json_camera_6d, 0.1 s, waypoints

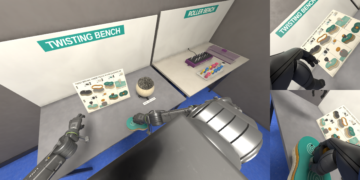R 25 241 658, 0 61 79, -90 -35 27, 21, tips 13 30 103, 18 64 105, 3 63 104, -11 67 102, -23 70 92. L -345 208 597, -17 24 96, 16 96 -21, 41, tips 12 -12 104, 20 -66 106, 5 -67 105, -8 -34 55, -18 -33 50. Base. Head -31 52. Camera 790, 0 -61 -79
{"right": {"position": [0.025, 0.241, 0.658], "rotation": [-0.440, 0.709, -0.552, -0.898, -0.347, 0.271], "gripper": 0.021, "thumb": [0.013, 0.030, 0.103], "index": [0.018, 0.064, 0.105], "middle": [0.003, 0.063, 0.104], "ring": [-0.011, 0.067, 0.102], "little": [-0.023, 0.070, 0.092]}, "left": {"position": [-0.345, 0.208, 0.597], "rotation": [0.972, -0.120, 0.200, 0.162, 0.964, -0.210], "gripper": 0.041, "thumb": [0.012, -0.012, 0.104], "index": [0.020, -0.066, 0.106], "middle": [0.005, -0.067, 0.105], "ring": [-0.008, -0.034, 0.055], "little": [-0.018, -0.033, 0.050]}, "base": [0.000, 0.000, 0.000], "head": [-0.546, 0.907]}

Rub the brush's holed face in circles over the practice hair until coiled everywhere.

{"right": {"position": [0.025, 0.241, 0.657], "rotation": [-0.433, 0.709, -0.557, -0.901, -0.339, 0.270], "gripper": 0.005, "thumb": [0.014, 0.058, 0.089], "index": [0.018, 0.059, 0.106], "middle": [0.004, 0.053, 0.101], "ring": [-0.011, 0.066, 0.102], "little": [-0.023, 0.070, 0.092]}, "left": {"position": [-0.345, 0.208, 0.597], "rotation": [0.972, -0.120, 0.200, 0.162, 0.964, -0.209], "gripper": 0.042, "thumb": [0.012, -0.012, 0.104], "index": [0.020, -0.066, 0.106], "middle": [0.005, -0.067, 0.105], "ring": [-0.008, -0.034, 0.055], "little": [-0.017, -0.033, 0.049]}, "base": [0.000, -0.004, 0.000], "head": [-0.545, 0.907]}
